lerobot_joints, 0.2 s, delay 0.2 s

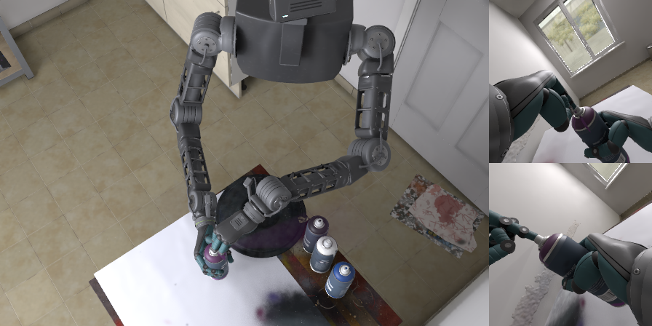R joints 10 18 -19 92 -8 -7 119, 664 -145 150, 61 79 0, 79 -61 -1, 29, tips 14 21 122, 21 69 123, 4 61 124, -12 68 121. L joints 57 6 -56 81 33 -43 18, 646 -163 249, 36 -36 -86, -61 61 -51, 0, tips 21 -44 80, 17 -49 125, 6 -44 74, -10 -40 66. Torso joints 336. Camera 1129 -29 1599, -49 -5 -87, -9 100 -1
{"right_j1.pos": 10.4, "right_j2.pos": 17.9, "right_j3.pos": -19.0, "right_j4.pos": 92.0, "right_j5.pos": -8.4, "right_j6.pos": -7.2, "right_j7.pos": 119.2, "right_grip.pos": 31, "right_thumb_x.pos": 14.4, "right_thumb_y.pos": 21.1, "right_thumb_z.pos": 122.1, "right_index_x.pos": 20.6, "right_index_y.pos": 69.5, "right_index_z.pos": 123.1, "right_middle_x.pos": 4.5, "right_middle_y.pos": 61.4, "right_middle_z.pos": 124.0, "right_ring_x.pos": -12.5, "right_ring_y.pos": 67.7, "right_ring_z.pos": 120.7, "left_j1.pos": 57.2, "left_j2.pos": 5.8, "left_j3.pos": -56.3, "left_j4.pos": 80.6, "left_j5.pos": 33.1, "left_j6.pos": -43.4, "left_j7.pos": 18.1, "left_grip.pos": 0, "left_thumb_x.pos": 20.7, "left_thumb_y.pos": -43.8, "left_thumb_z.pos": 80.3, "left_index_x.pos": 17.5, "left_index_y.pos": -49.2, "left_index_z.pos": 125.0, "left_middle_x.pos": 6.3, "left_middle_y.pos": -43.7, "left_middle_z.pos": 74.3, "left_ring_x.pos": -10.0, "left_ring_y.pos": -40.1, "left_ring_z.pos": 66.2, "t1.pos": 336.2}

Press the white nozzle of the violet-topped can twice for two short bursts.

{"right_j1.pos": 10.7, "right_j2.pos": 18.0, "right_j3.pos": -18.9, "right_j4.pos": 92.5, "right_j5.pos": -8.7, "right_j6.pos": -7.4, "right_j7.pos": 118.9, "right_grip.pos": 15, "right_thumb_x.pos": 18.9, "right_thumb_y.pos": 57.2, "right_thumb_z.pos": 111.0, "right_index_x.pos": 20.1, "right_index_y.pos": 49.6, "right_index_z.pos": 117.9, "right_middle_x.pos": 4.4, "right_middle_y.pos": 51.4, "right_middle_z.pos": 120.0, "right_ring_x.pos": -12.5, "right_ring_y.pos": 62.7, "right_ring_z.pos": 119.7, "left_j1.pos": 56.0, "left_j2.pos": 5.8, "left_j3.pos": -57.0, "left_j4.pos": 79.6, "left_j5.pos": 32.5, "left_j6.pos": -42.1, "left_j7.pos": 17.8, "left_grip.pos": 0, "left_thumb_x.pos": 20.7, "left_thumb_y.pos": -43.9, "left_thumb_z.pos": 80.1, "left_index_x.pos": 17.7, "left_index_y.pos": -47.6, "left_index_z.pos": 124.7, "left_middle_x.pos": 6.1, "left_middle_y.pos": -43.2, "left_middle_z.pos": 74.8, "left_ring_x.pos": -10.4, "left_ring_y.pos": -39.9, "left_ring_z.pos": 66.0, "t1.pos": 336.3}
